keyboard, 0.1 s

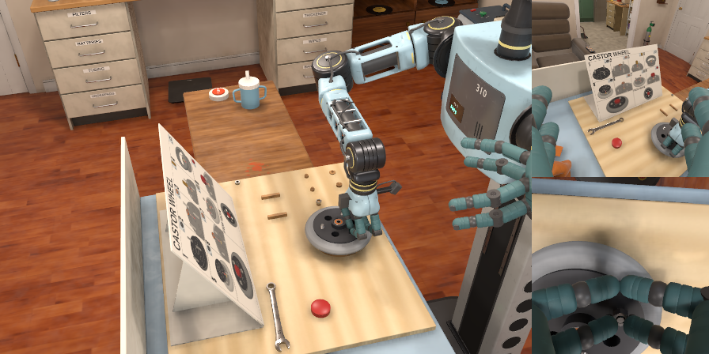R 178 882 907, 0 100 0, 27 0 -96, 0, tips 19 -8 109, 19 7 109, -19 10 109, -19 -10 109. L 268 496 606, -88 27 38, 37 -11 92, 112, tips 19 66 131, 19 -66 131, -19 -66 131, -19 66 131. Base. Camera 942, -3 62 79, 100 4 0

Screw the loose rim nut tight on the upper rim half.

R> s3 e10 index 0 0 -1 middle 0 -3 -1 ring 0 2 -1
